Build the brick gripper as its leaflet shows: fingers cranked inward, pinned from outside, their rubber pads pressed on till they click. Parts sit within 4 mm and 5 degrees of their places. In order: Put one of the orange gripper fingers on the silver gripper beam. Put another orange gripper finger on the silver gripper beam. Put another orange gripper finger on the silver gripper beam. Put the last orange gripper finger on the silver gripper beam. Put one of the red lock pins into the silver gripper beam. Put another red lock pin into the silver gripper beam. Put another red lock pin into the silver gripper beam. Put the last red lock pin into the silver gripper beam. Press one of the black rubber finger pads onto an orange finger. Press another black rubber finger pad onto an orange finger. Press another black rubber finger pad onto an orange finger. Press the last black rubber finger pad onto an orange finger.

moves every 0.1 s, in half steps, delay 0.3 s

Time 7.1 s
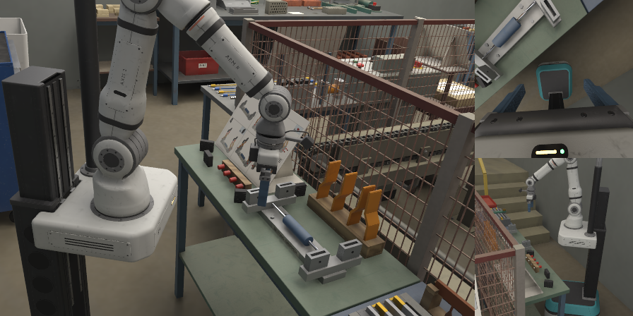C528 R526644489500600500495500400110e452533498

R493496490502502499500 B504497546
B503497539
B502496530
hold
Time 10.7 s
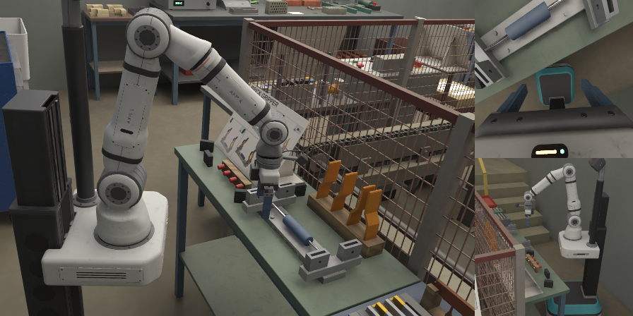C528 R533668507500600500507500400092e457558503

R606476561501562502500
R607476563501568502500
R608472562503572501500
R608470562502572499500
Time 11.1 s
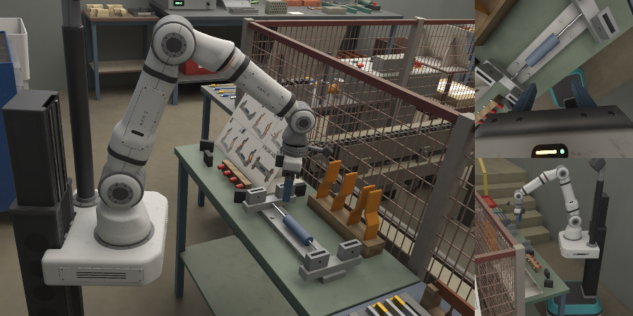C528 R553663518498600500474500403064e472563507

R607470560502570499500
R606470561503566501500
R600472557503554501500
R590478551502538499500
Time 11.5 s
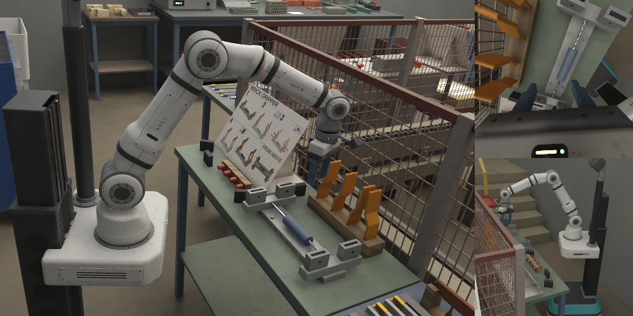C528 R576656532498600502429500430064e490573513

R570488542502520499500
R552500531
R530512517
R511516506
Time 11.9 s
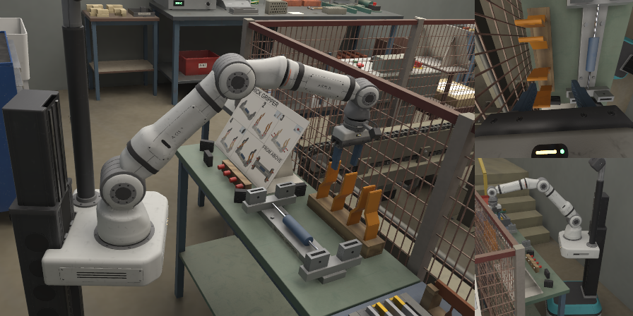C528 R594651543497600503411499454064e506587519

R500510500499500498500
hold
hold
R500500500
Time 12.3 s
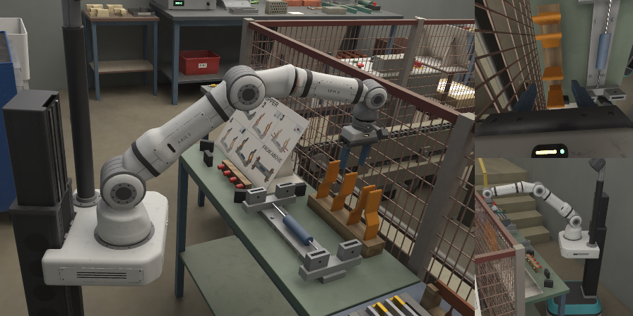C528 R598654545498600503411500454064e510592521

R500502500
R502510499
R503522496503500501500
R503542496
R503558496
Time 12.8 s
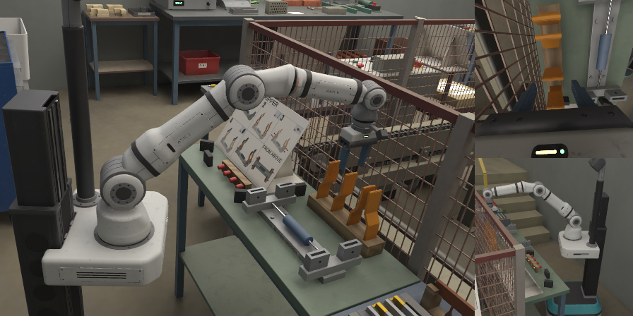C528 R599655545498600503411500454064e510592521

R500564500
R498562501
R498548501
R499532503
